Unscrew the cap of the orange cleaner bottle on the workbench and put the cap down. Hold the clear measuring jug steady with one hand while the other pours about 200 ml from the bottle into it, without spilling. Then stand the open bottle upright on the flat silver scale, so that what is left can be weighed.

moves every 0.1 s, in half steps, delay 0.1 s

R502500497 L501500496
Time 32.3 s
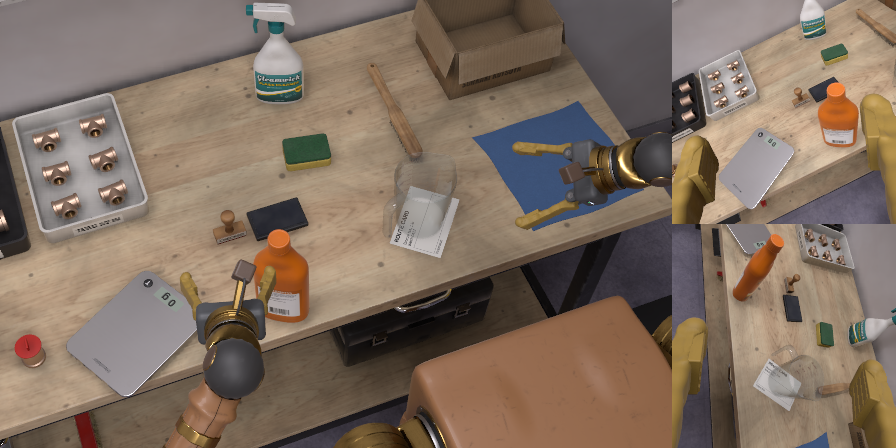C556 R569804475423560521500467594100e688778448 L463802433487550586599504513100e443820329

R502502494 L504500493
R502512494e481506518 L504510493e491486511
R502530494e481522518 L504528493e491502511
R501546496e481538518 L506546494e492518509
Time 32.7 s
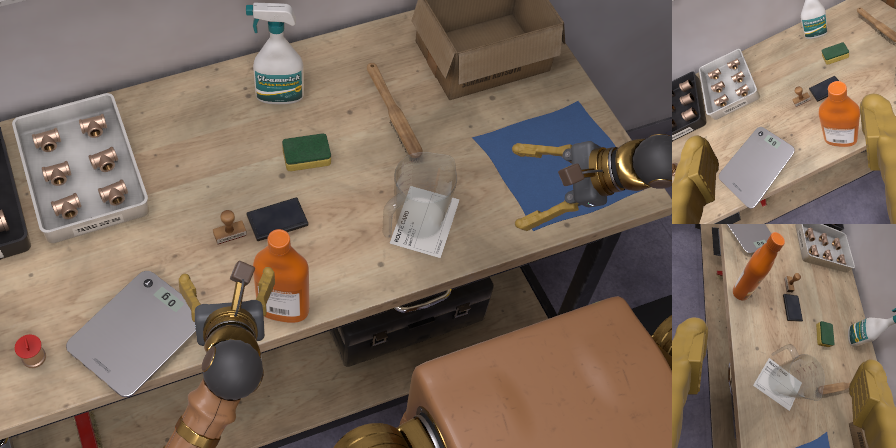C556 R569806475422560521500467594100e688779448 L463804433487550586599504512100e443821329

R501558496e481546518 L505558496e493530507
R501564496e482550520 L506564494e493536507
R502562494e482550520 L506562494e494536508
R502552494e482546520 L507554493e492528509
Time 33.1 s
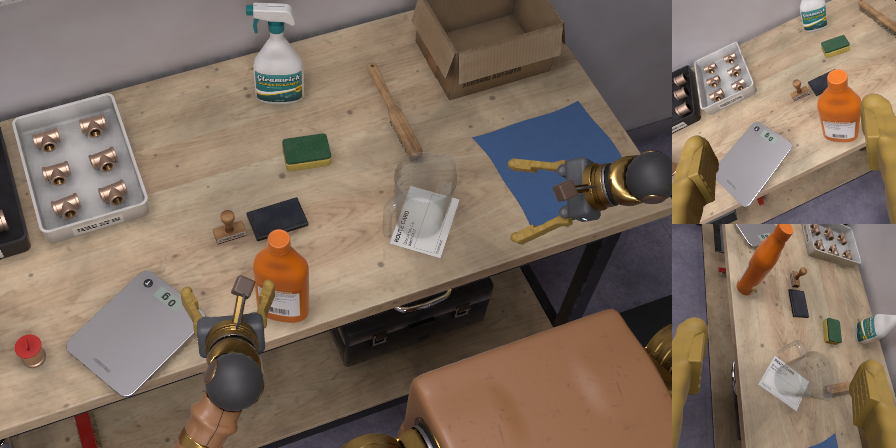C556 R569816475422560521500467594100e688787448 L463814433487549586599503513100e443830328

R502546497e482542517 L510548492e492522509
R502548497e482542517 L510548492e492522509
R502548497e482542517 L510550492e491522511
R502550494e482544517 L509552494e492524509
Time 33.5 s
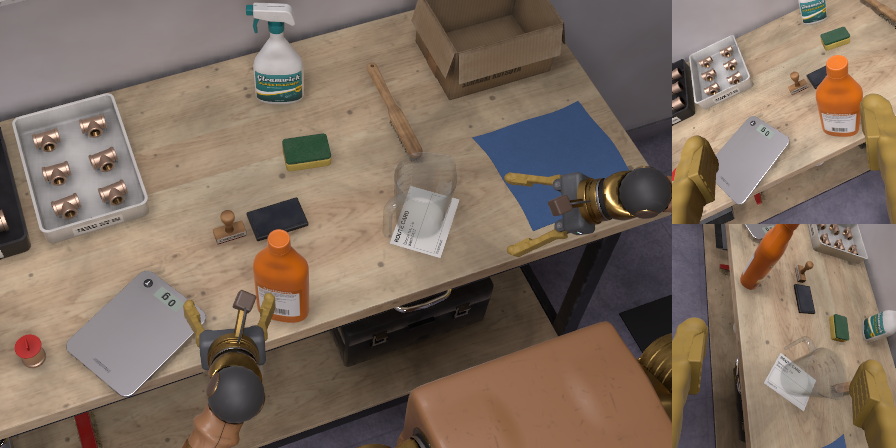C556 R569825475422560521500467594100e688796448 L462823433487549586599503513100e443839328

R502550494e482544517 L509552494e491524511
R502542494e482542517 L509544494e490518512
R501526496e480530516 L509528494e488506514
Re482512517
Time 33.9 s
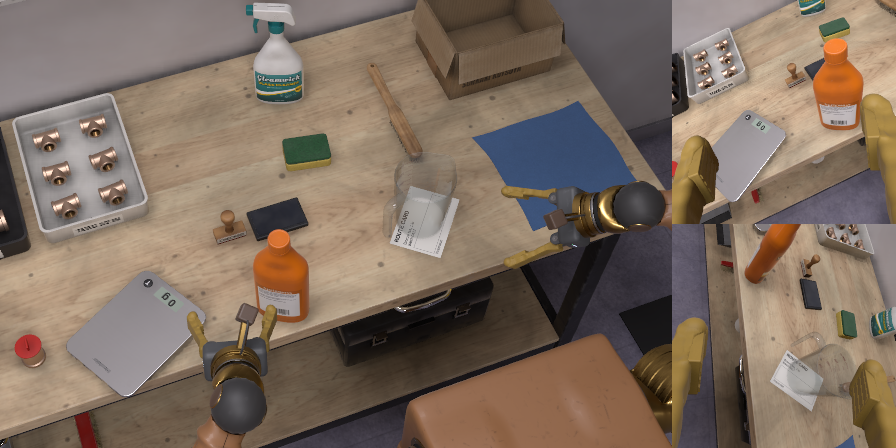C556 R569833475422560521500467594100e688805448 L463831433487550586599504513100e443848328

R501502496
hold
hold
hold
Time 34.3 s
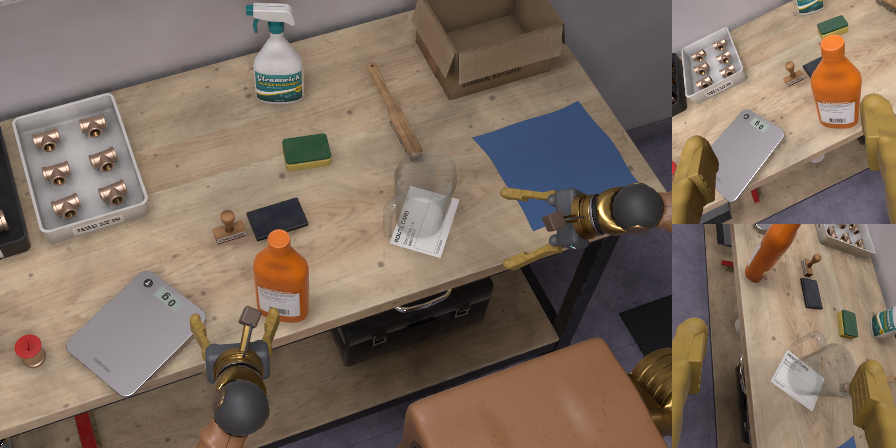C556 R569834475422560521500467594100e688808448 L464832433488550586599504512100e443850329

hold
R501498496497504501500 L499498497496500499500
R497498498494512501462 L498498499489498498500
R492500502491522503500 L495498504478496493500
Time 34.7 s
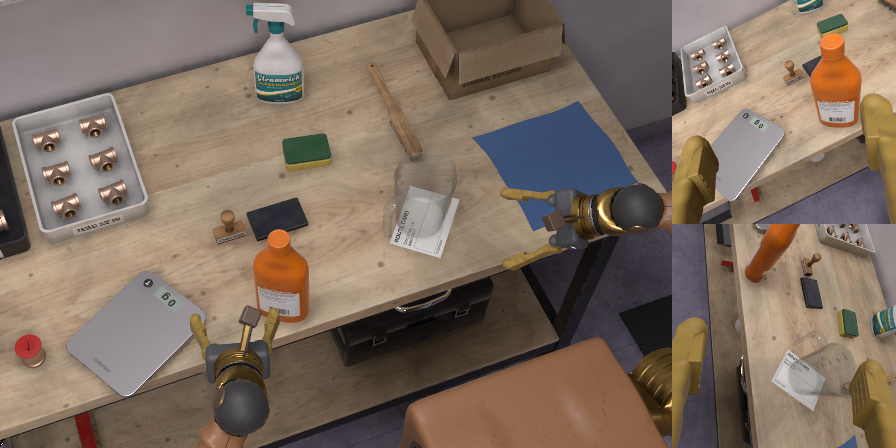C556 R569834475423560521501468595100e688808448 L464832433488551585599504512100e443849329

R488500504486532503500 L494500508467496488500
R484500506481542504500 L497504515457494486500
R482500510478548505500 L500508522449490486500e484364578
R479502510475552505500 L506516528448484488500e492364593
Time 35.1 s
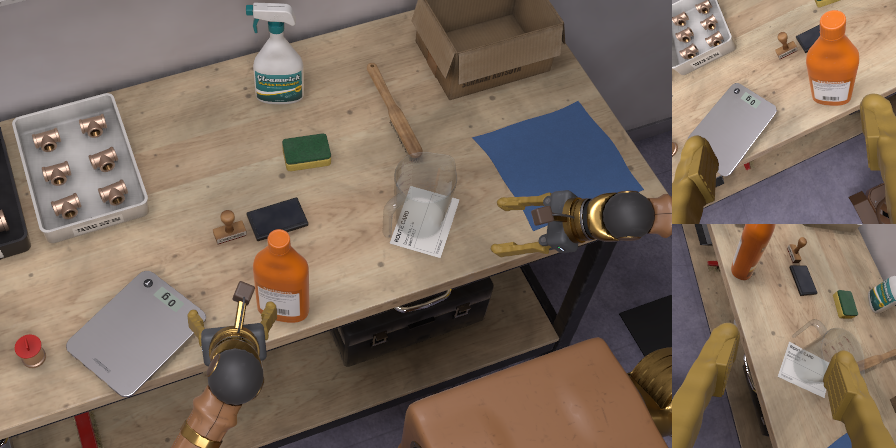C556 R567835476427561531520477595062e685802448 L463833435489567573599501514100e440837333

R479502510474554507500 L513526535449480490500
R479502510474554507500 L520538542456472495500
R479502510474554507500 L529550548462466499500
R477500509474554507500 L539562554473460504500
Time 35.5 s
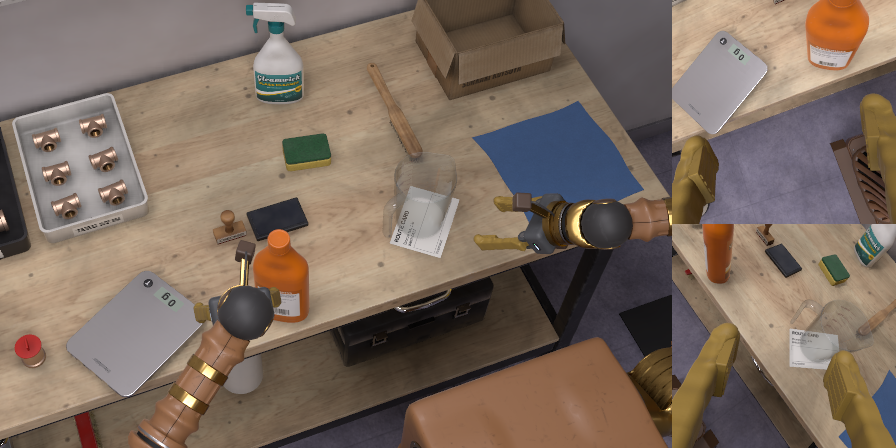C556 R563835479436564543550492586062e676790447 L464838442485586548596501527100e440817347

R477500509474556507500 L547572560485456509500e537410640
R477502509474556507500 L553578561498454513500
R475502510474554507500 L556582561510452518500
R475502510476554508500 L560584558518454524500
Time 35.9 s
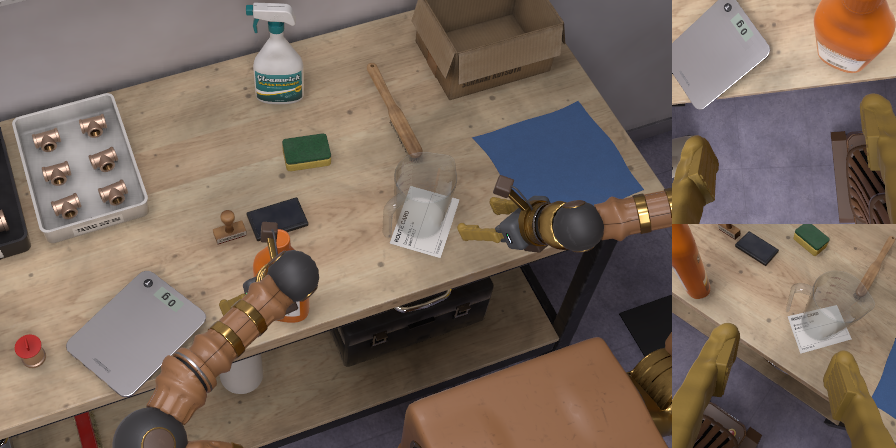C556 R559836481450569551575506566062e663780446 L472851453469589534585510551100e445802366

R475502510474554507500 L562586558524456525500
R475502510474554507500 L564584556529458529500
R475504510474554507500 L563582553533460529500
R473504508474554507500 L562580551534462532500
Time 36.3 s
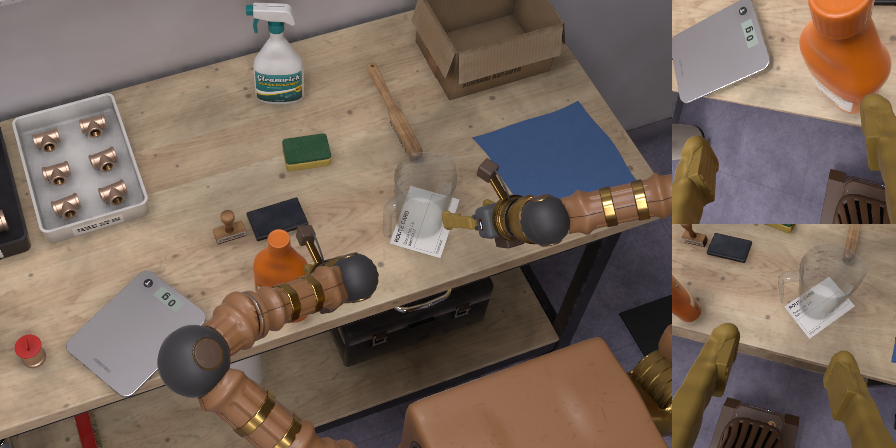C556 R554837484464576554591517537062e650773445 L481866463446578533566514574100e457794392

R472502510474556507500 L563578549536464533500
R470502509474556507500 L561576545535466535500
R470502509476554508500 L559572541535468535500
R471502507478550507500 L553564535532472531500
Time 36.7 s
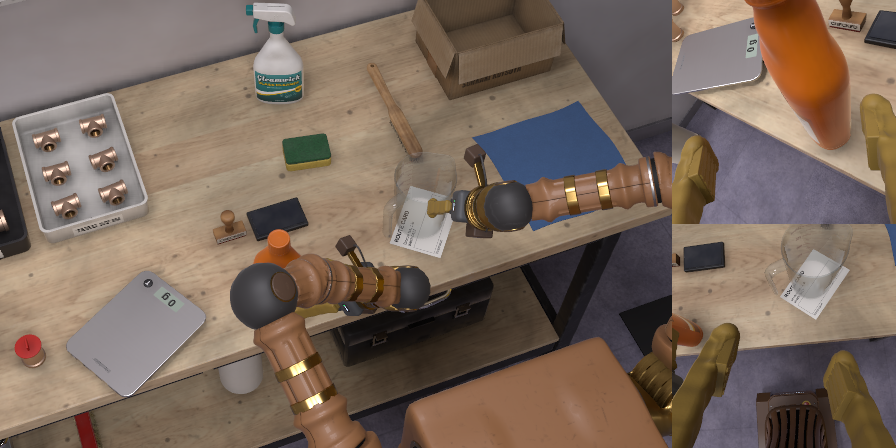C556 R549837486479583551597524501062e637770446 L491879472425558532546509589100e479799419

R475502505480544506500 L546552528528476526500
R482502502485534505500 L536538519521484519500e577568551
R487500501488522504500 L522524510513490513500
R494500498493512503500 L513510502507496507500
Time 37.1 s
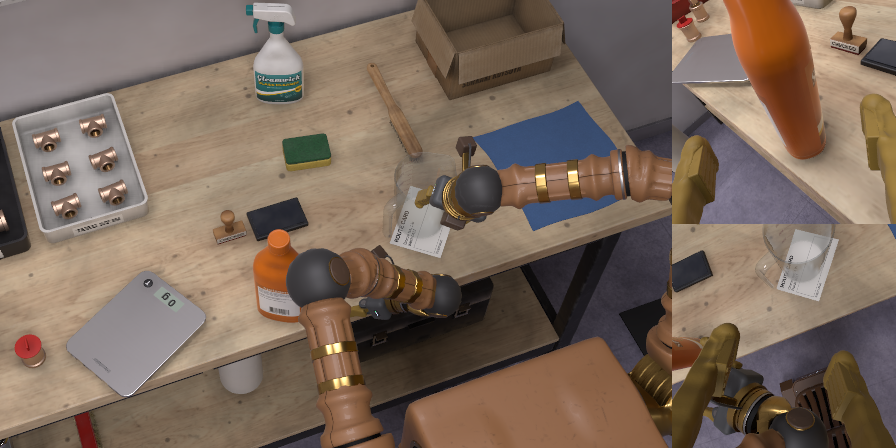C556 R545838488488588546593526475062e627770446 L498888477413541529532501595100e497812433

L507504497
hold
hold
hold
hold
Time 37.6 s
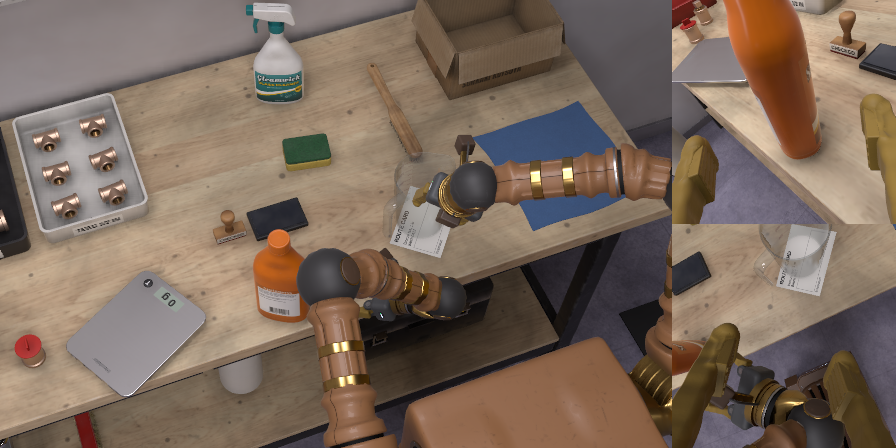C556 R544838488489589544592526471062e625771447 L499889478412538529531500595100e501814435

hold
R502496494
L502498494
hold
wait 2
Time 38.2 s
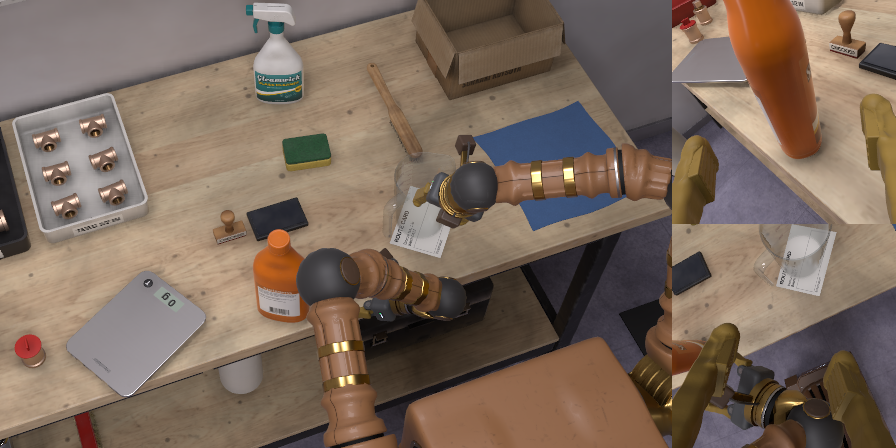C556 R545838488489589544592526471062e625770447 L499889478412538529531500595100e501814435

L496502499500498500500
L486508503500496500500
L470516509500494500500
L455524514500490500500
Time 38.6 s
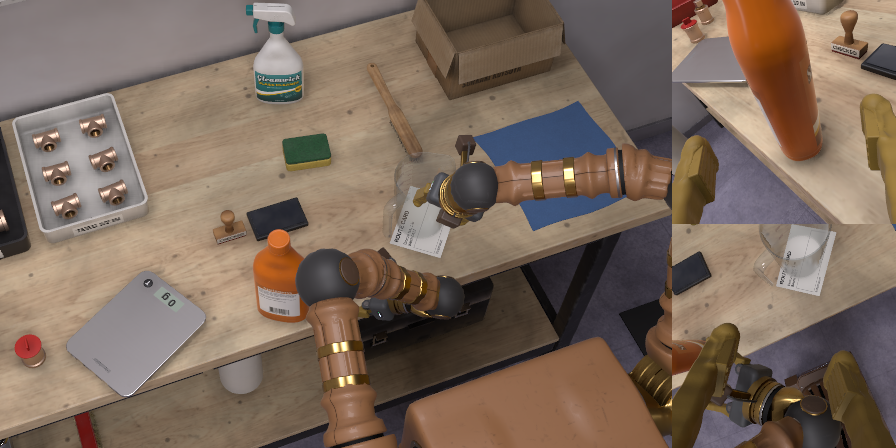C556 R545838488489589544592526471062e625770447 L498890478412538528530500595100e500815435

L439530517500488500500
L427532519498486499500
L426528518498488499500
L429522513500490500500
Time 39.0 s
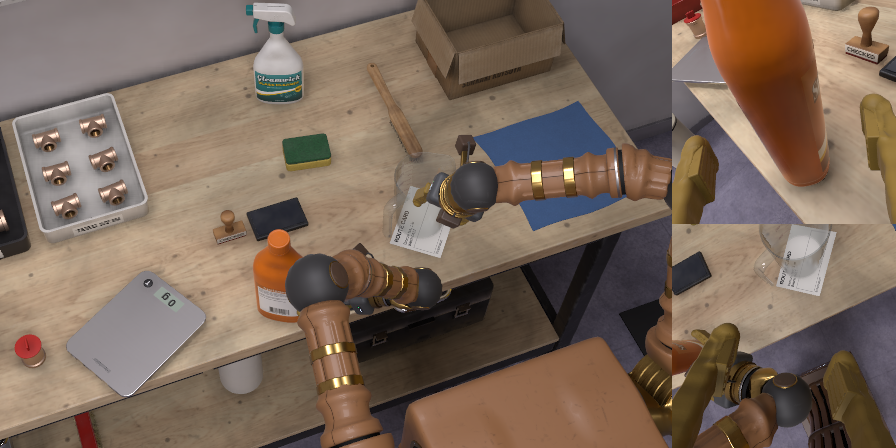C556 R545838488489589544592526471062e625770447 L487895482410538521523500597100e496819435

L441514509
L455510504500496500500
L470504502
L483502501
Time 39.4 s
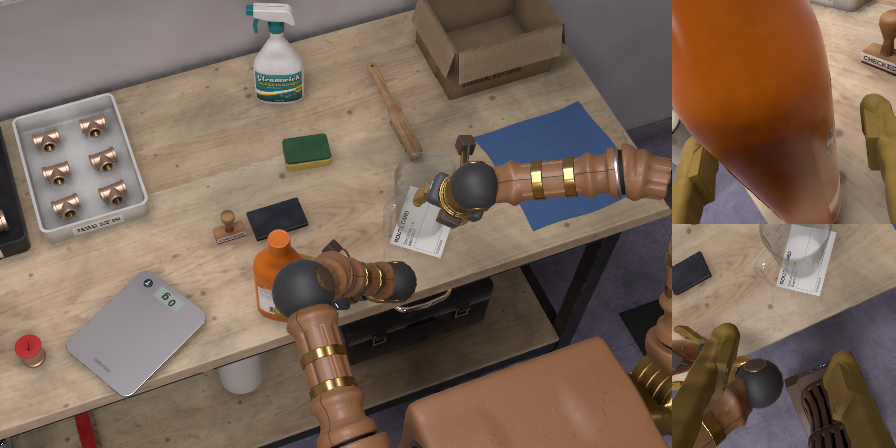C556 R545838488489589544592526471062e625770447 L477898484409538517519501598100e492821434

L491500499
hold
L501498496
hold
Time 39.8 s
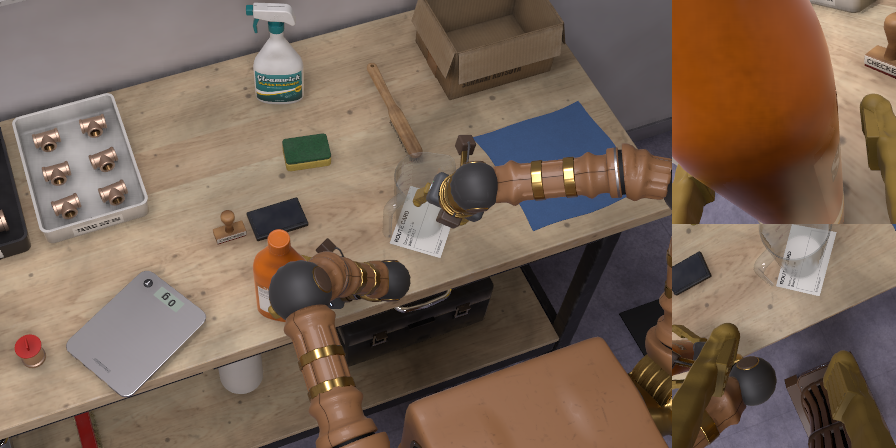C556 R545838488489589544592526471062e625770447 L475898485409538517519501598100e490822434

L503498495501500498460
L502498497501500498460
L502498497500500500460
L502498497500500500460
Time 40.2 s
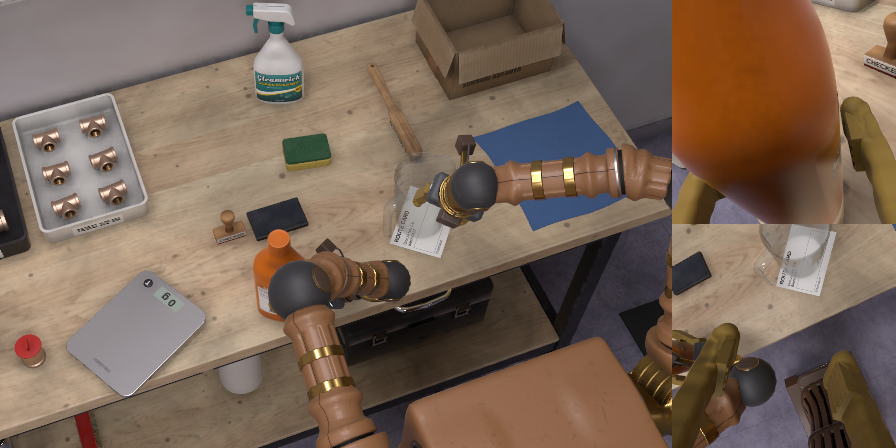C556 R545838488489589544592526471062e625770447 L476898485410539517519500598067e490821434

L501498496500498500460
L502498494500498500490
L502498494500500500490
L502498494500500500490
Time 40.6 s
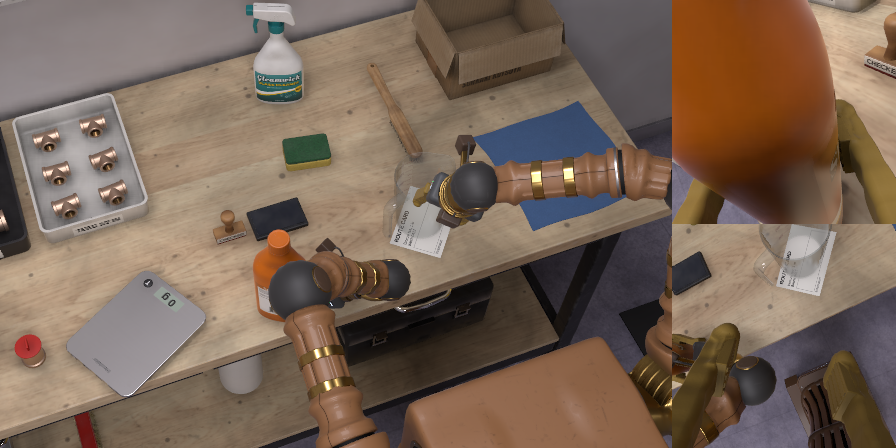C556 R545838488489589544592526471062e625770447 L476898485409539517518500598059e490821434

hold
hold
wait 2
R501498496500504500500 L502492497
R497498498497508501500 L505486496500502500500
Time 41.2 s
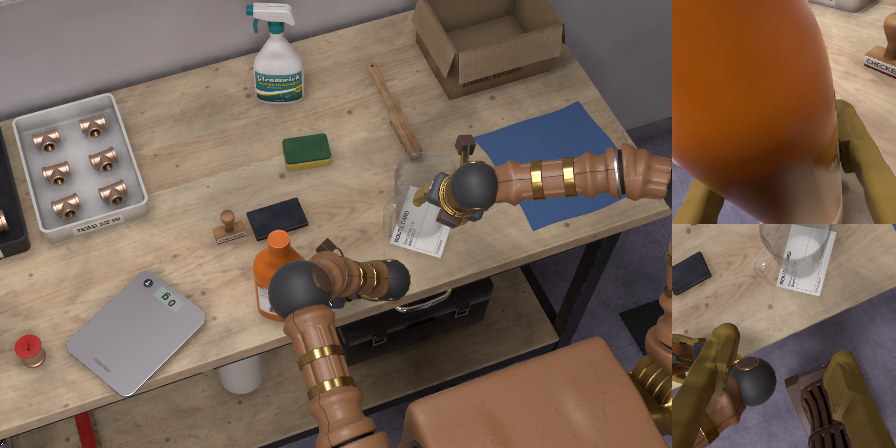C556 R545838488489589544592526471062e625770447 L476898485409539517519500598059e490821434

R493500500493516503500 L511478498500508500500
R487500501491522503500 L518470502502514501500
R483500503485530505500 L530470505502522501500
R477502506482538505500 L541470508502530501500
